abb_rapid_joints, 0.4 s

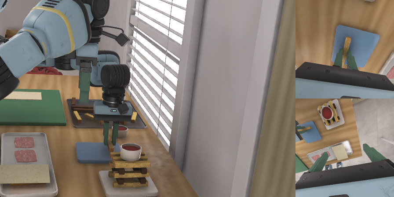R joints 154 56 -90 101 -63 114 -129, 434 -316 278, 0 0 -100, -1 -100 0, 110. L joints 123 0 -91 69 94 -90 -19, 539 -55 45, 0 0 -100, -100 -3 0, 14. Torso joints 378. Base. Camera 378 -1410 589, 18 94 -28, 98 -16 10
T_ROB_R: MoveAbsJ [154.4,56.3,-90.3,101.5,-63.3,114.0,-128.6], vmax, fine, tool0;
T_ROB_R: g_MoveTo 110.0;
T_ROB_L: MoveAbsJ [122.8,-0.1,-91.1,69.0,94.0,-90.3,-19.2], vmax, fine, tool0;
T_ROB_L: g_MoveTo 13.8;
Set_torso [378.0];
Set_base [0.0,0.0,0.0];

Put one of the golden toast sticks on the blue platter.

T_ROB_L: MoveAbsJ [121.5,0.1,-91.9,69.5,92.6,-89.1,-19.3], vmax, fine, tool0;
T_ROB_L: g_MoveTo 26.8;
Set_base [-0.1,0.0,0.0];
